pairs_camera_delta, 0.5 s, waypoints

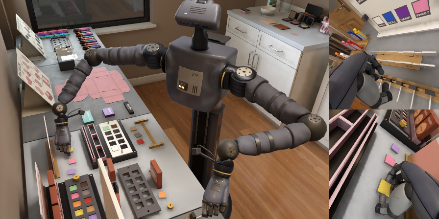R -477 212 1499, -1 83 56, 25 55 -80, 17, tips 17 25 106, 17 69 107, 6 44 70, -9 40 62, -21 39 56. L 149 345 1016, -1 83 56, 41 -51 76, 10, tips 17 -29 106, 17 -65 108, 6 -44 74, -10 -40 66, -22 -39 59. Base. Camera 1019, 1 -83 -56

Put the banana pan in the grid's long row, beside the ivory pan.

R: position x=+1 y=-8 z=-5 grip=-16 thumb thumb_x=+0 thumb_y=+3 thumb_z=+0 index index_x=+1 index_y=-4 index_z=-1 middle middle_x=+0 middle_y=+1 middle_z=-5 ring ring_x=-1 ring_y=+1 ring_z=-4 little little_x=+0 little_y=+2 little_z=-4 | L: position x=+0 y=+0 z=+0 grip=-1 thumb thumb_x=+0 thumb_y=+0 thumb_z=+0 index index_x=+0 index_y=+0 index_z=+0 middle middle_x=+0 middle_y=+0 middle_z=+0 ring ring_x=+0 ring_y=+0 ring_z=+0 little little_x=+1 little_y=+0 little_z=+0 | base forward=+0 left=+0 turn_left=+0.0
